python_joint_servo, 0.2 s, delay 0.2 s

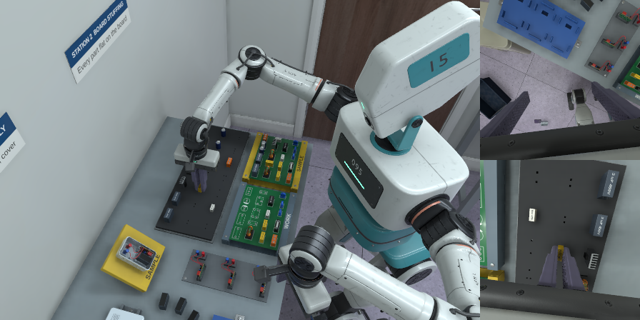R joints 110 44 -115 89 -75 80 -14, 512 -264 17, 0 0 -100, 82 -57 0, 10. L joints 127 48 -102 97 -64 102 -131, 436 250 190, 0 0 -100, 0 -100 0, 128. Torso joints 257. Base. Camera 659 508 1040, -23 -62 -75, -94 34 0
right.servo_j([1.928, 0.765, -2.007, 1.553, -1.307, 1.396, -0.251])
right.gripper.move(0.010)
left.servo_j([2.209, 0.837, -1.786, 1.687, -1.118, 1.785, -2.287])
left.gripper.move(0.128)
torso.move(0.257)
base.move(0.000, 0.000, 0.000)

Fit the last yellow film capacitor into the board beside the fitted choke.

right.servo_j([1.941, 0.763, -2.001, 1.550, -1.300, 1.414, -0.251])
right.gripper.move(0.007)
left.servo_j([2.209, 0.838, -1.786, 1.688, -1.119, 1.785, -2.287])
